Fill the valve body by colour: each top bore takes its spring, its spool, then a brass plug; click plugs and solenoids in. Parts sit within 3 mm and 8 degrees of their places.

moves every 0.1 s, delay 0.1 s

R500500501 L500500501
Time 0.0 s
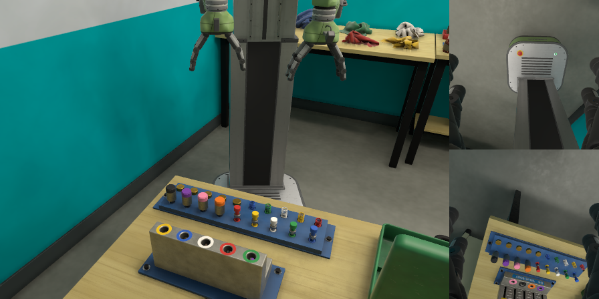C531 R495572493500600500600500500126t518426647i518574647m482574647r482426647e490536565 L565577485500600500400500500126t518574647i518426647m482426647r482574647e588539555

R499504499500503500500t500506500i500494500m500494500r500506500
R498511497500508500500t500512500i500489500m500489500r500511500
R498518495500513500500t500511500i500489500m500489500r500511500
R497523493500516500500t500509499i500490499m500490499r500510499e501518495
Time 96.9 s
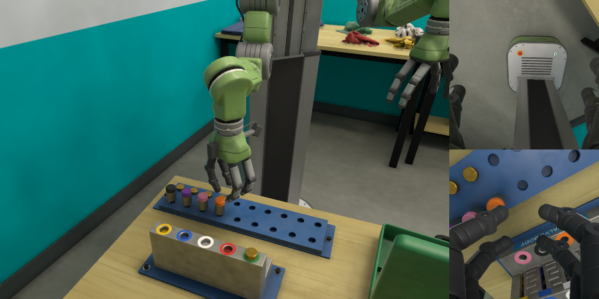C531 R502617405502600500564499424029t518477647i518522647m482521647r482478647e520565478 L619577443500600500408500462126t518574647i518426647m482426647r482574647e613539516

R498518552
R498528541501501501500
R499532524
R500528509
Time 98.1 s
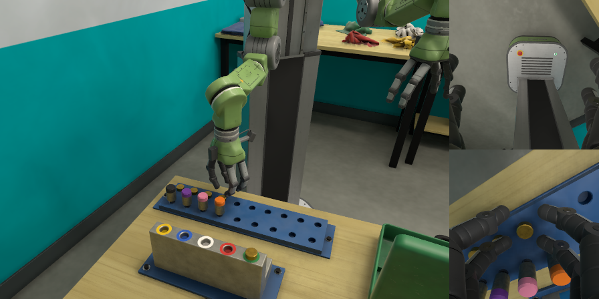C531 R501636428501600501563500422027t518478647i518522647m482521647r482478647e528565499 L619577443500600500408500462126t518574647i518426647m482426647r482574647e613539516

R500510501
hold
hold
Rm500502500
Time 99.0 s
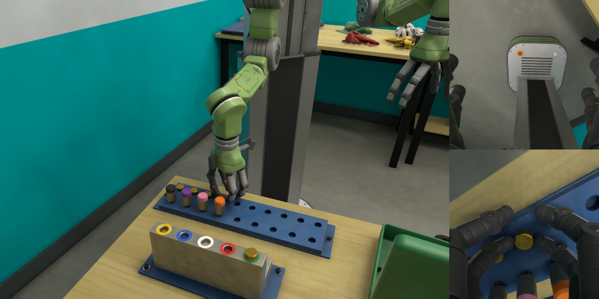C531 R501640428501600501563500423019t518483647i518517647m482518646r482481646e528565498 L619577443500600500408500462126t518574647i518426647m482426647r482574647e613539516

R500502501501498500500t500505500i500494500m500501500r500499500
Rt500505500i500494500m500501500r500499500
Rt500505500i500494500m500501500
R500502502500499500500t500505500i500495500
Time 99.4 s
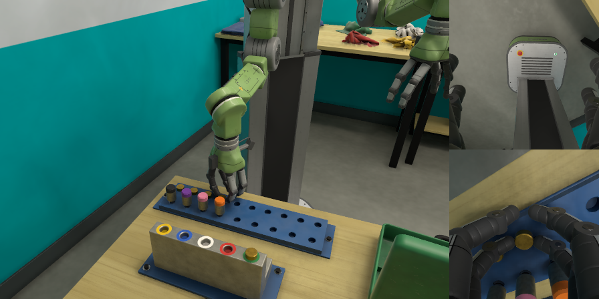C531 R501640428501600501565500424006t518489647i518511647m482517646r482481646e527565498 L619577443500600500408500462126t518574647i518426647m482426647r482574647e613539516

R500502502500498500500t500505500i500495500
Rt500501499i500497498m500498499r500502499
R500502502501498500500t500504497i500492496m500491497r500508497
Ri500492496r500509497
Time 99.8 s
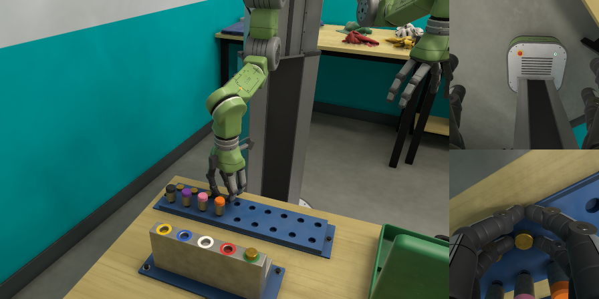C531 R501640428501600500566500425000t518494647i518508647m482518646r482481646e528565498 L619577443500600500408500462126t518574647i518426647m482426647r482574647e613539516

R500501502t500502499i500496498m500495499r500505499
R500501502500499499500i500496499
hold
hold
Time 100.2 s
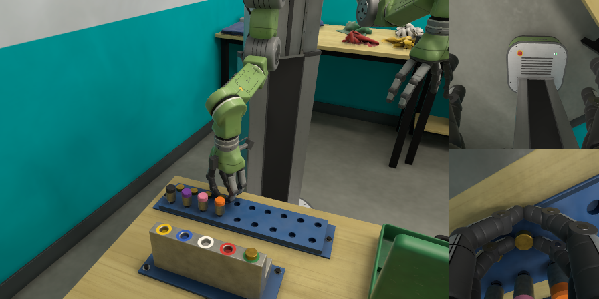C531 R501640428501600501567500426000t518493646i518506646m482517646r482482646e528565498 L619577443500600500408500462126t518574647i518426647m482426647r482574647e613539516

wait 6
R500500502
hold
R500498501
R500497501
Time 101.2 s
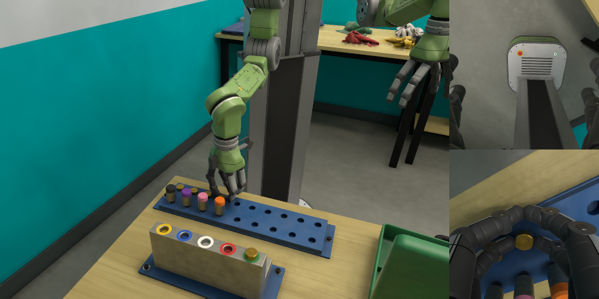C531 R501640428502600501568499426000t518493646i518506646m482517646r482482646e528565498 L619577443500600500408500462126t518574647i518426647m482426647r482574647e613539516

R500495501r500504499
R500492501
R500482500
R500475500
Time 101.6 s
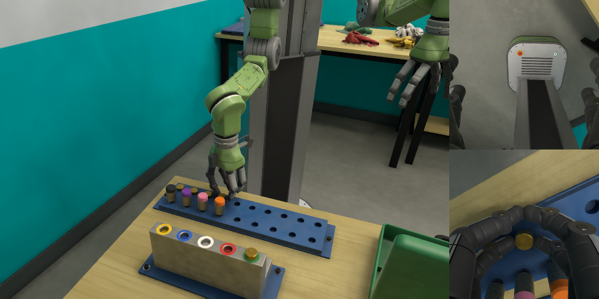C531 R501639428502600501568500426000t518493646i518506646m482517646r482482646e528565499 L619577443500600500408500462126t518574647i518426647m482426647r482574647e613539516

R500481501
R500492501
hold
hold
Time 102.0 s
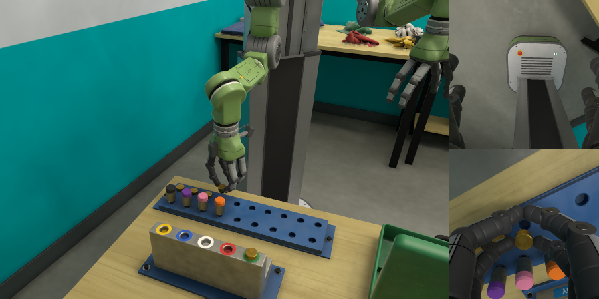C531 R501631428502600501568499426000t518493646i518506646m482517646r482482646e528564499 L619577443500600500408500462126t518574647i518426647m482426647r482574647e613539516

hold
hold
hold
R500500500
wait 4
R500480492t500502499i500497498
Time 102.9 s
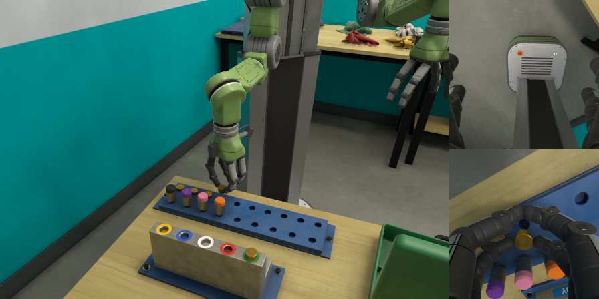C531 R501632428502600501568500426000t518493646i518506646m482517646r482482646e528565499 L619577443500600500408500462126t518574647i518426647m482426647r482574647e613539516

R501462481
R502463465
R502475454i500497499
R503484447
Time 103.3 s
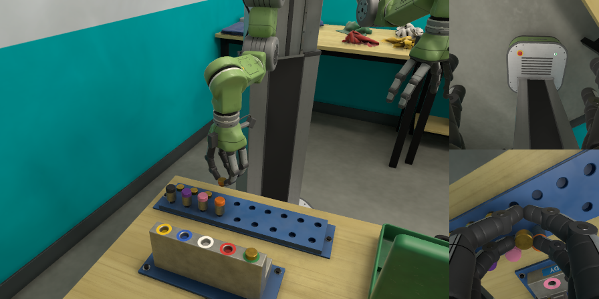C531 R501621420502600501568500426000t518493646i518506646m482517646r482482646e525565492 L619577443500600500408500462126t518574647i518426647m482426647r482574647e613539516

R503488445i500496499
R503489445
R503489446
R503488447
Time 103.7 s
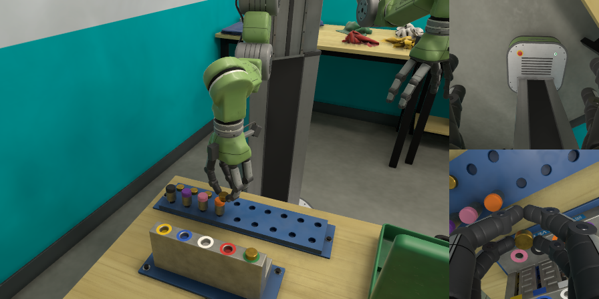C531 R502615398502600502568500426000t518493646i518506646m482517646r482482646e519564471 L619577443500600500408500462126t518574647i518426647m482426647r482574647e613539516

R503488447
R503488447
R502491450
R502500464
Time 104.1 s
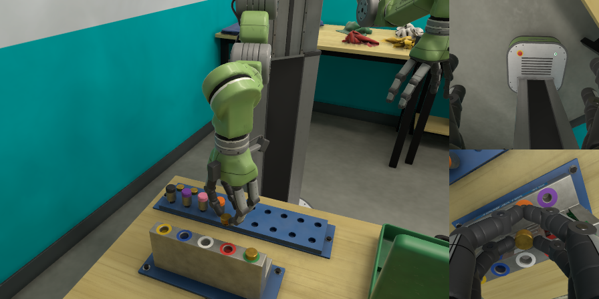C531 R503611375502600502568500426000t518493646i518506646m482517646r482482646e516558449 L619577443500600500408500462126t518574647i518426647m482426647r482574647e613539516

R501509480
R501509494
hold
R500499502
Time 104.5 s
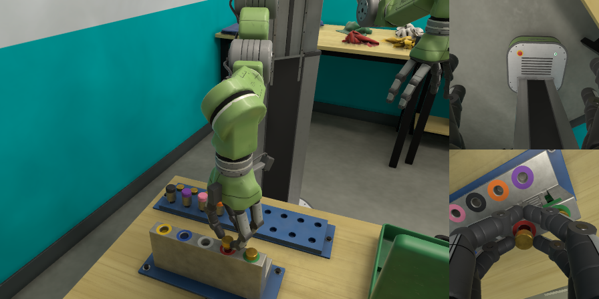C531 R504613364502600502568500426000t518493646i518506646m482517646r482482646e515554439 L619577443500600500408500462126t518574647i518426647m482426647r482574647e613539516

hold
hold
hold
hold
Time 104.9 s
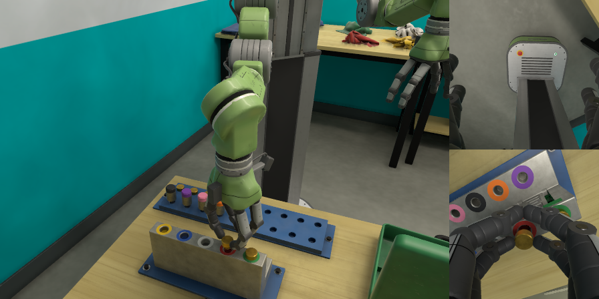C531 R504613364502600501568500426000t518493646i518506646m482517646r482482646e515554439 L619577443500600500408500462126t518574647i518426647m482426647r482574647e613539516

hold
hold
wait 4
R501501501
R501504501
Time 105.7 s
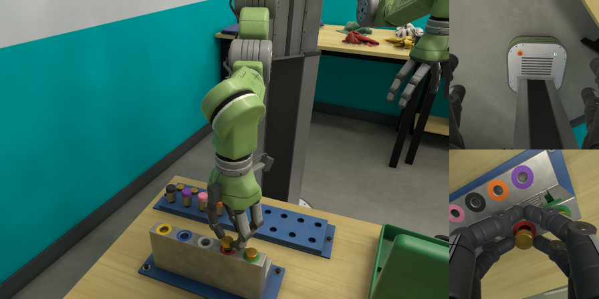C531 R504613364502600501568500426000t518493646i518506646m482517646r482482646e515554439 L619577443500600500408500462126t518574647i518426647m482426647r482574647e613539516

R501506501
R501505501
R501503501
hold
